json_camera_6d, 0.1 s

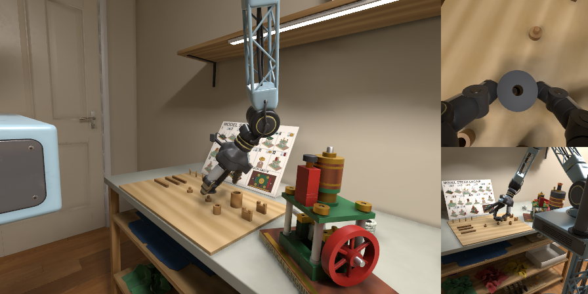R -32 130 712, -54 75 38, 47 -10 88, 39, tips 0 -30 175, 30 126 156, 0 33 183, -30 126 156. Camera 1096, 5 -99 -15
{"arm": {"position": [-0.032, 0.130, 0.712], "rotation": [-0.699, -0.652, 0.295, 0.467, -0.103, 0.878], "gripper": 0.039, "thumb": [0.000, -0.030, 0.175], "index": [0.030, 0.126, 0.156], "middle": [0.000, 0.033, 0.183], "ring": [-0.030, 0.126, 0.156]}}

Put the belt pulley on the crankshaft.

{"arm": {"position": [-0.011, 0.113, 0.701], "rotation": [-0.733, -0.547, 0.405, 0.535, -0.093, 0.840], "gripper": 0.025, "thumb": [0.000, -0.017, 0.171], "index": [0.030, 0.126, 0.156], "middle": [0.000, 0.013, 0.178], "ring": [-0.030, 0.126, 0.156]}}
